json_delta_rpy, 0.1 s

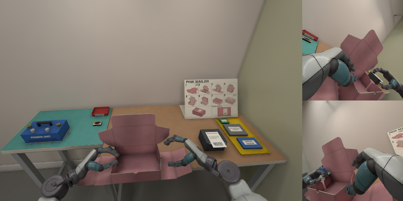R 628 -6 114, -3 89 -45, 86 25 44, 77, tips 21 9 153, 30 107 155, 6 107 154. L 567 256 84, 25 -95 -21, -94 -19 -27, 14, tips 26 -46 151, 30 -76 154, 8 -84 155. Base. Head 9 32. Camera 191 14 686, 84 14 -53, 16 -99 0

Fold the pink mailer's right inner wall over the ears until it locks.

{"right": {"position": {"x": 0.9, "y": 1.5, "z": -0.5}, "rotation": {"roll": -0.8, "pitch": -3.0, "yaw": 2.6}}, "left": {"grip": 0.14}}
